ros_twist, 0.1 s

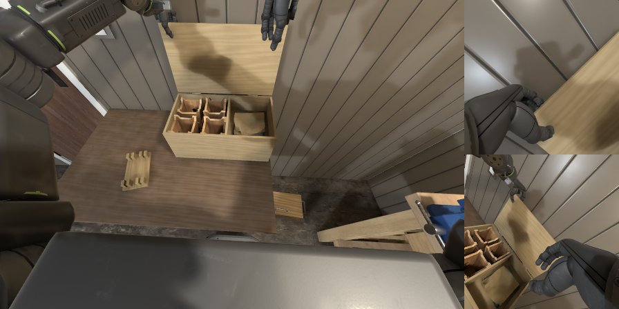R 519 -60 463, 8 2 -100, 96 26 8, 26, tips 13 20 105, 20 58 106, 5 58 105, -8 34 55, -18 33 50. L 748 238 397, 34 -3 -94, -94 7 -34, 27, tips 13 -19 104, 20 -59 105, 5 -60 105, -8 -34 55, -18 -33 50. Base. Head 3 57. Camera 124 4 611, 54 3 -84, 5 -100 0

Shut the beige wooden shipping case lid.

right_twist: {linear: {x: 0.009, y: 0.011, z: 0.000}, angular: {x: 0.00, y: 0.00, z: 0.00}}
right_gripper: {position: 0.026}
right_thumb: {thumb_x: 0.000, thumb_y: 0.000, thumb_z: 0.000}
right_index: {index_x: 0.000, index_y: 0.000, index_z: 0.000}
right_middle: {middle_x: 0.000, middle_y: 0.000, middle_z: 0.000}
right_ring: {ring_x: 0.000, ring_y: 0.000, ring_z: 0.000}
right_little: {little_x: 0.000, little_y: 0.000, little_z: 0.000}
left_twist: {linear: {x: -0.021, y: -0.001, z: -0.001}, angular: {x: 0.00, y: 0.00, z: 0.00}}
left_gripper: {position: 0.023}
left_thumb: {thumb_x: 0.000, thumb_y: -0.030, thumb_z: 0.000}
left_index: {index_x: 0.000, index_y: 0.010, index_z: 0.000}
left_middle: {middle_x: 0.000, middle_y: 0.000, middle_z: 0.000}
left_ring: {ring_x: 0.000, ring_y: 0.000, ring_z: 0.000}
left_little: {little_x: 0.000, little_y: 0.000, little_z: 0.000}
cmd_vel: {linear: {x: 0.000, y: 0.000}, angular: {z: 0.00}}
head: {pan: 0.00, tilt: 0.00}
